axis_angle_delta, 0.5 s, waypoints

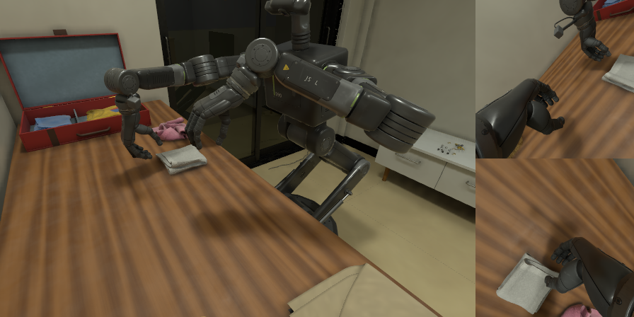R 625 -38 78, -65 0 -76, 76 0 -65, 36, tips 15 21 124, 21 73 125, 4 72 125, -12 73 122, -27 75 109. L 549 215 194, 9 -3 -99, -93 35 -10, 34, tips 15 -22 124, 21 -71 126, 4 -71 125, -13 -72 122, -28 -74 109. Base. Camera 793 726 471, -47 -73 -51, -84 54 0

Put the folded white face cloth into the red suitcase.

right position: 0.0 0.0 0.8; rotation: 0.04 -1.00 -0.02 1.9; gripper: 4.2; thumb: 0.0 -0.5 0.0; index: 0.0 0.5 0.0; middle: 0.0 0.5 0.0; ring: 0.0 0.5 0.0; little: 0.0 0.4 0.0
left position: 0.0 0.0 0.0; gripper: 3.4; thumb: 0.0 0.0 0.0; index: 0.0 -0.1 0.0; middle: 0.0 0.0 0.0; ring: 0.0 0.0 0.0; little: 0.0 0.0 0.0
base: 0.0 0.0 0.0
